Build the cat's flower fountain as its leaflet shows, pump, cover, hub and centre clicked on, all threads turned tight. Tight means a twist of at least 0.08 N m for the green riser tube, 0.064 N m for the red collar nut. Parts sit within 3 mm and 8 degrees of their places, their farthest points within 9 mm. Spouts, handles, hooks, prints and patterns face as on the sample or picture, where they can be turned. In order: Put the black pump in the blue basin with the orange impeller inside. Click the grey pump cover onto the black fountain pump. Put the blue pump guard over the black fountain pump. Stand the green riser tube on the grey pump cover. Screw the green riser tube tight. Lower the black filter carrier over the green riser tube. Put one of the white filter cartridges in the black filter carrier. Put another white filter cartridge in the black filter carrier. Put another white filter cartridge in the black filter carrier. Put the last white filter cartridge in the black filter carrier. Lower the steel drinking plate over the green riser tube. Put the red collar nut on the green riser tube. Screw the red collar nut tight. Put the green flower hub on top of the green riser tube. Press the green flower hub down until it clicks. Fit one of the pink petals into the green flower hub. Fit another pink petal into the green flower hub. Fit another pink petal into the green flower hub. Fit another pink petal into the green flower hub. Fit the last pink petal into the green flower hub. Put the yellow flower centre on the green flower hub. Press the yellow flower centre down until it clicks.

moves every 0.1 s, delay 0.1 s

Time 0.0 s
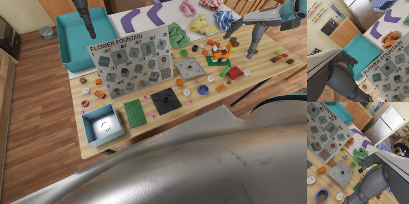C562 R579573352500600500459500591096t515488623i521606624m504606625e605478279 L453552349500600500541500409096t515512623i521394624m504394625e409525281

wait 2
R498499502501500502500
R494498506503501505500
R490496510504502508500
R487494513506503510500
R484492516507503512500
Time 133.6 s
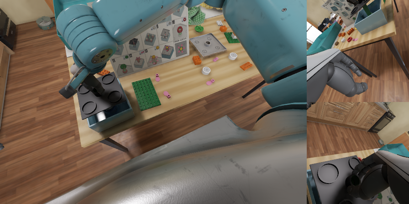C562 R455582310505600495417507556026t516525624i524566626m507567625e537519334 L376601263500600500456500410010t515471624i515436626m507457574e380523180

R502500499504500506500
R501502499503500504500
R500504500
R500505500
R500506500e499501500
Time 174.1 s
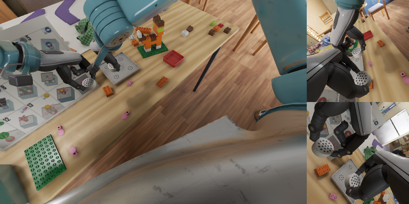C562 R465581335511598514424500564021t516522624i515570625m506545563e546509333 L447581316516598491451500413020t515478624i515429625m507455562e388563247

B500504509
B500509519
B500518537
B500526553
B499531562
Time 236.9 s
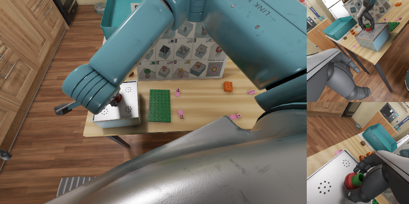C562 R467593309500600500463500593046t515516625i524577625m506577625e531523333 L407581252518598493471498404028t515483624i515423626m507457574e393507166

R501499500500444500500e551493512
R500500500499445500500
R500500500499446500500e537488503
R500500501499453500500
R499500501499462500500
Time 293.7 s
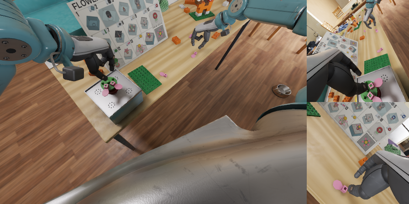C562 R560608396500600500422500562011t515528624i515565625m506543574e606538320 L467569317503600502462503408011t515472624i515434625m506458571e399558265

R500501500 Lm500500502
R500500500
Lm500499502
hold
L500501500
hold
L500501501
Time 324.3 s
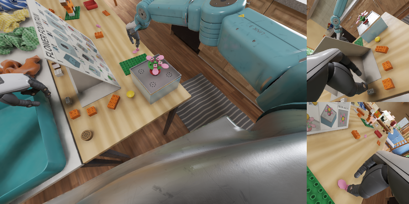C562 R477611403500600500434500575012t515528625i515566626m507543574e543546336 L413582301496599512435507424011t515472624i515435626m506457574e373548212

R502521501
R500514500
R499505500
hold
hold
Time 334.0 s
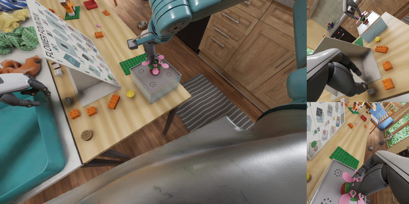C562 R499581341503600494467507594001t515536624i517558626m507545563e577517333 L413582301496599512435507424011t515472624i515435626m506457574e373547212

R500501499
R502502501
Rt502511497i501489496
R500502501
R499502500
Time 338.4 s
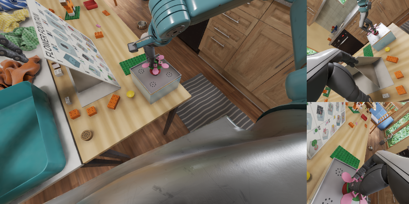C562 R499583341503600494467507594002t515534625i516557625m507545563e577518334 L413551301496599512435507424096t515512623i524394624m506394625e373539221

R500502500t500502499i500498499 L522486509499492500500t500486501i500513501m500509500
Rt500499500i500501500 L535488515498488499500t500484501i500515501m500512500e506488533
Rt501499500i500502500 L543495518498484499500t500487500i500512500m500512500
R500500500t501499500i500503500 L546502519498483499500t500487500i500512500m500512500
R499499500t500498500i499504500 L545508519498484498500t500487500i500512500m500512500
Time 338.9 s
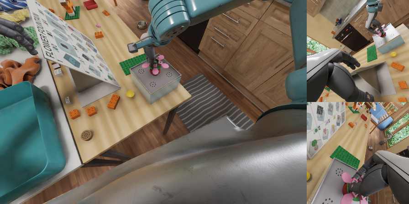C562 R499583341503600494467506594004t516532625i516558625m507545563e577518334 L429547307494599508451505413070t515495624i524412625m506407625e377534239

R498494499t500495499i499507500m500500502 L541517517498485498500t500492500i500510500m500512500
R497489499 L537526515499486498500t500495500i500505500m500511500
R499480499t500498500m500499507 L536534514499487498500t500497500i500503500m500505500
R503474500m500499504e506484494 L536539514499487498500t500501500i500501500m501500500
R514475502t499501500 L537541515499487498500t500497500i500503500m500501500
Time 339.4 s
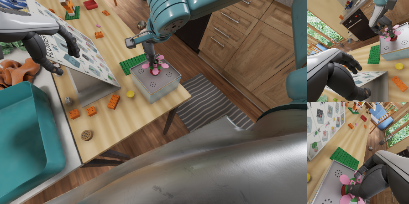C562 R498577341503600494467507594012t516528624i515565625m507544568e577514333 L450560315496600504475502403046t515484624i523423625m506422625e387538258

R526481503m499499504 L536541515499487498500t500499500i500501500m500502500
R539493505 L536541515499487498500t500497500i500502500
R547504506 L536541514499487498500t500500501i500499500
R551511506m500500502 L535540513499487498500t500501500
R553512506m500501502 L530540512500489499500t500501500
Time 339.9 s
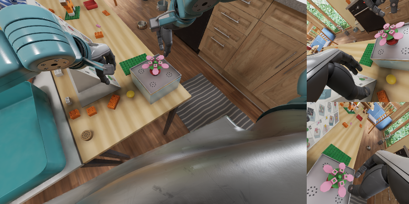C562 R516572343503600494467506594010t515529624i515566625m506542572e599518323 L469581323499600500499500400043t515482625i523425625m506423625e404550272

R554511506 L519542508500493499500e520520507
R554511506 L508544503e508520498
R553511506 L501541500e502520494
R553512506 L500535500e501518493
R553511507 L500520500
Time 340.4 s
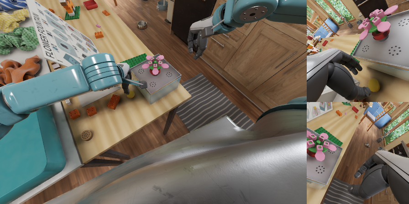C562 R544578346503600494467506594011t515529624i515566625m506543574e623532300 L476603325500600500508500400045t515483624i524424625m506424625e410561272

R552511507
R544509505e513521462
R534507504e508515473 L499500500
R519504503e504507485
Re501501496
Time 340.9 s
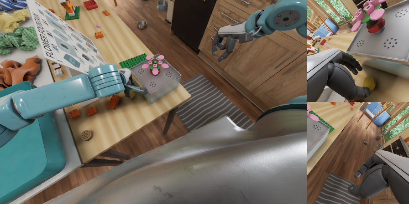C562 R567582349503600494467507594011t515529624i515566625m506543574e630541282 L476606325500600500508500400045t515483624i524424625m506424625e409562272

hold
hold
hold
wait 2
L501500500
hold
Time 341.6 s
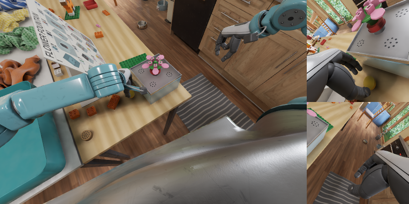C562 R567582349503600494467507594011t515529624i515566625m506543574e630541282 L476606325500600500508500400045t515483624i524424625m506424625e410561272

hold
hold
L500508501
L500516502
L500521502
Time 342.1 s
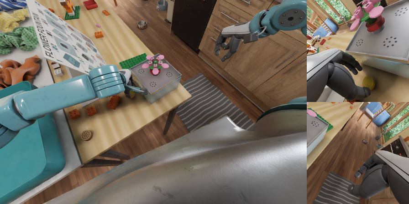C562 R567582349503600494467507594011t515529624i515566625m506543574e630541282 L476609326500600500508500400045t515483624i524424625m506424625e410563271

L500520501
L500512500
L500504500
hold
hold
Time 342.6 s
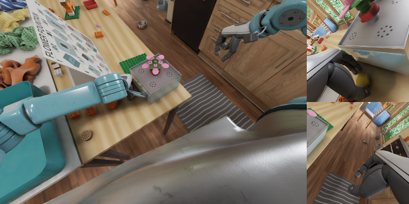C562 R567582349503600494467507594011t515529624i515566625m506543574e630541282 L476615326500600500508500400045t515483624i524424625m506424625e411566270

Lt500497500i500503500m500503500
L500501500t500495500i500505500m500505500
Lt500495500i500505500
Lt500495500i500505500m500505500
Lt500496500i500505500m500505500
Lt500496500i500505500m500505500
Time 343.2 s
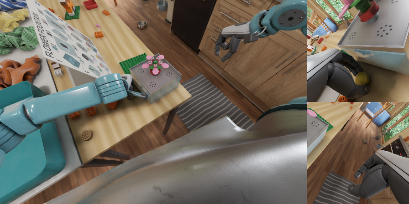C562 R567582349503600494467507594011t515529624i515566625m506543574e630541282 L476615326500600500508500400032t515477625i524430626m506430625e411566270

Lt500499500i500501500m500501500
L500498500t500493498i500502499m500502499
L500487500t501487497i499505498m500504498e499490503
L500472500t501483496i499507498m500507498e498483506
L500457500t501485496e498478509
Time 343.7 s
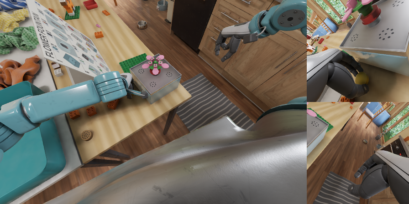C562 R567583349503600494467507594011t515529624i515566625m506543574e630541282 L476610326500600500508500400030t515476624i524431625m506431625e410563271

L501449500t501485496i499508498e499476511
L506446504500503500500m499508497e503472513
L512448507500506500500
L517453510500509500500
L520460511500511500500
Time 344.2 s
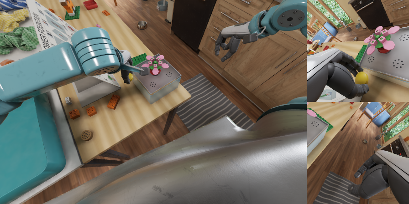C562 R567583349503600494467507594011t515529624i515566625m506543574e630541282 L480583329500600500500500400029t515475624i523432625m506431625e412549278

L526467515500514500500
L532472519500517500500
L535475521500519500500
L535478521500519500500e525477511
L531490518501516500500e520478508
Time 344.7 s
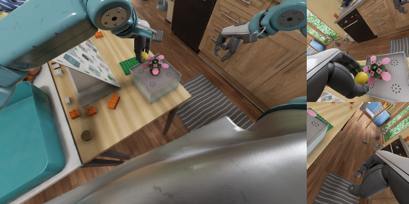C562 R567583349503600494467507594011t515529624i515566625m506543574e630541282 L496568338500600499470499405029t515475624i523432625m506431625e425539285

L524504514501513500500e515485505
L515519509500508499500e507492502
L507526505500504499500e500494500
L502520501e498498500
hold
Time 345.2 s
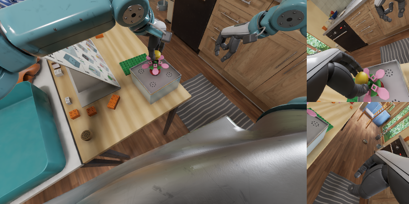C562 R567583349503600494467507594011t515529624i515566625m506543574e630541282 L504576342500600500457500410029t515475624i523432625m506431625e429534286

hold
hold
L499501499
L499503498501500500500e497497499
L500504498e497494499
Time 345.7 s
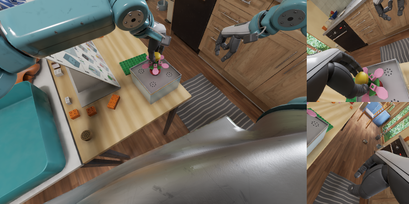C562 R567583349503600494467507594011t515529624i515566625m506543574e630541282 L504576342500600500457500410029t515475624i523432625m506431625e428533286

L500504498e498493499
L500505499e500496500
L500504500
L500505500
L500506500
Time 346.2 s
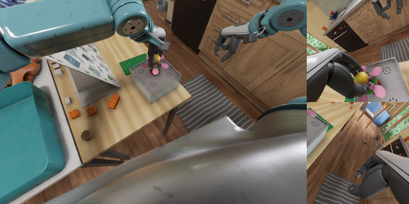C562 R567583349503600494467507594011t515529624i515566625m506543574e630541282 L504579342500600501457501410029t515475624i523432625m506432625e428532286

hold
L500501500
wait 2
Lt500492499i500504499m500504499
L500499500t500499500i500501500m500501500
Lt500501500i500499500m500499500
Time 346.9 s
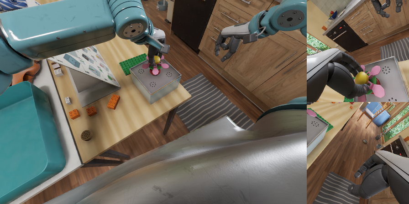C562 R567583349503600494467507594011t515529624i515566625m506543574e630541282 L504580342500600501457501410030t515476624i524432625m506431625e428532286

L500498500t500501500i500498500m500498500
L500492500t500502500i500497500m500498500
L501487501t500502500i500497500m500497500
L503487506t500503500i500497500
L505491512499500500500m500497500
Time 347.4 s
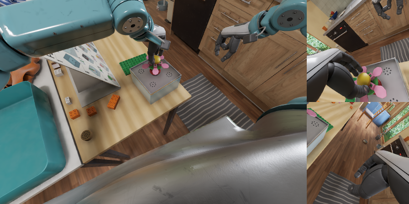C562 R567583349503600494467507594011t515529624i515566625m506543574e630541282 L504576342500600501457501410036t515479624i524428625m506428625e429530286

L507496516i500498500
L507499516
L504500510
Lm501499500
hold
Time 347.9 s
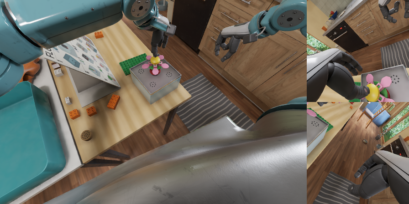C562 R567583349503600494467507594011t515529624i515566625m506543574e630541282 L507574348500600500457500410040t515481624i524426625m506426625e434530287

hold
L500502500
L500504500
L500506500
L500507500
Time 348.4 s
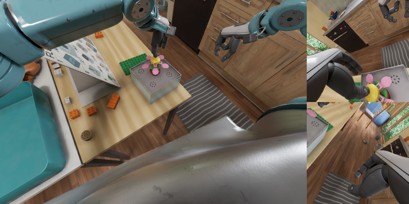C562 R567583349503600494467507594011t515529624i515566625m506543574e630541282 L507576348500600500457500410041t515481624i524426625m507425625e434531287

L499507500
L499509499
L499510500
Lt500501500
hold
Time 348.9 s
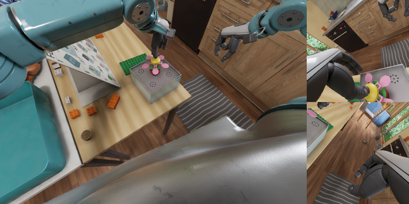C562 R567583349503600494467507594011t515529624i515566625m506543574e630541283 L507576349500600500457500410040t515480624i524426625m507425625e434532288

Lt500502501
L499507500
L499501500
L500496501t501502501
L500495501
hold
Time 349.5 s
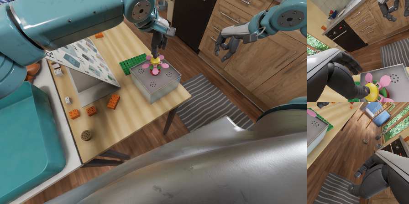C562 R567583349503600494467507594011t515529624i515566625m506543574e630541282 L507575348500600499457499410042t515482625i524426625m507425625e435531287

Lt500499500
hold
L500498500t499502499i500497500m500498500
L498488499t499508499i500491500m500492500e498490499
L495478497t500509500i500491500m500491500e495479498
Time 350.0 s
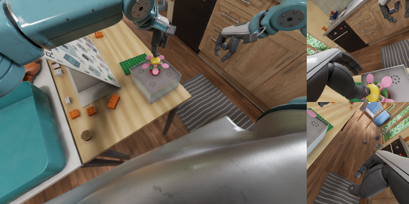C562 R567583349503600494467507594011t515529624i515566625m506543574e630541282 L506573348500600500457500410047t515484624i524422625m507422625e434529287

L487478491e484475494
L477485484t500503500i500497500e472484491
L467496478e461499488
L460506474e455509485
L457512472e453511481
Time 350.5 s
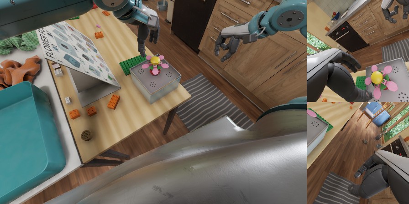C562 R567583349503600494467507594011t515529624i515566625m506543574e630541282 L493568339500600501457501410060t515490624i524416625m507416625e418525282

L456513471e453508476
L457513471
L458512472
L464510477
L473508482
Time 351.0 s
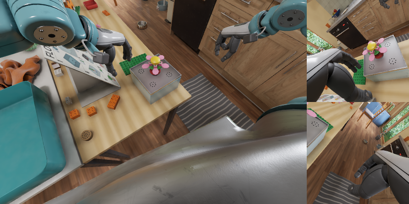C562 R567583349503600494467507594011t515529624i515566625m506543574e630541282 L471574325500600501457501410060t515491624i524416625m507416625e396529268

L485505490
hold
L500500500
hold
hold
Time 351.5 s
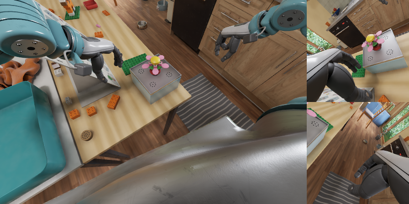C562 R567583349503600494467507594011t515529624i515566625m506543574e630541282 L467575322500600500457500410060t515491624i524416625m507416625e393530265

hold
hold
hold
hold
hold
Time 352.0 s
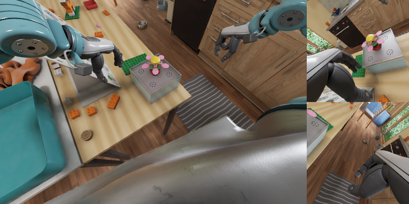C562 R567583349503600494467507594011t515529624i515566625m506543574e630541282 L467575322500600500457500410060t515491624i524416625m507416625e393530265

hold
hold
hold
hold
hold
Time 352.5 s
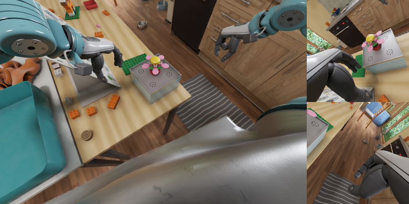C562 R567583349503600494467507594011t515529624i515566625m506543574e630541282 L467575322500600500457500410060t515491624i524416625m507416625e393530265

done
